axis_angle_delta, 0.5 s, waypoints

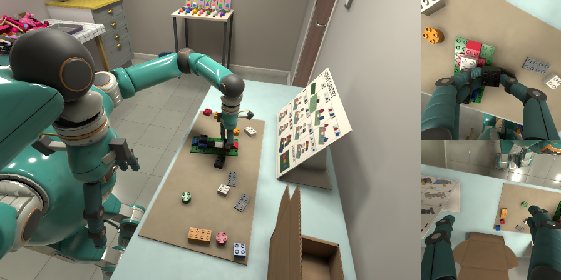R 311 -231 1117, 0 0 -100, 0 100 0, 126, tips 0 -75 146, 12 74 147, -12 74 147. L 528 173 888, 0 4 -100, 13 -99 -4, 26, tips 0 21 144, 12 -21 146, -12 -21 146. Base. Camera 475 -449 1454, -1 74 -67, 100 3 2

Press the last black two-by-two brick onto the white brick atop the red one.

right position: 0.0 0.0 0.0; rotation: -0.99 0.16 -0.02 0.1
left position: 0.2 5.0 -0.7; rotation: 0.02 0.04 -1.00 11.4; gripper: 1.1; thumb: 0.0 -2.2 -0.9; index: 0.0 1.8 -0.6; middle: 0.0 1.8 -0.6
base: 0.0 0.0 0.0
